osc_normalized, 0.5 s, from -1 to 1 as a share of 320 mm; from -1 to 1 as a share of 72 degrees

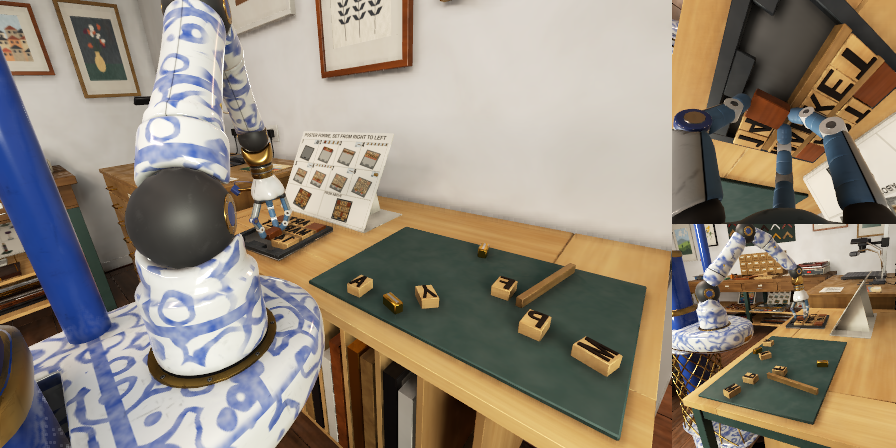R 394 374 51, 12 2 -99, 98 14 13, 36, tips 0 -50 147, 12 7 148, -12 7 148. Base. Camera -40 -371 372, 62 70 -36, 73 -68 -7

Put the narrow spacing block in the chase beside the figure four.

[0.003, -0.008, -0.029, 0.010, -0.059, 0.000, 0.71, 0.000, 0.000, 0.000, 0.000, 0.000, 0.000, 0.000, 0.000, 0.000, 0.000, 0.000, 0.000]
